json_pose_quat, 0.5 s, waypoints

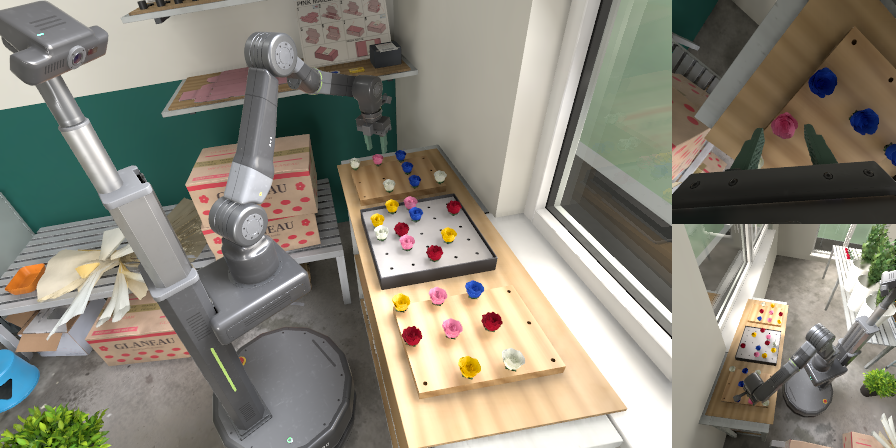R 638 88 107, 11 3 -99, 26 -97 0, 52. Base. Camera -156 -852 751, 41 67 -62, 79 -60 -12
{"arm": {"position": [0.638, 0.088, 0.107], "rotation": [0.006, -0.990, -0.132, -0.057], "gripper": 0.052}, "base": [0.000, 0.000, 0.000]}

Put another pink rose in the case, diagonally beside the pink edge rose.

{"arm": {"position": [0.638, 0.086, 0.078], "gripper": 0.049}}
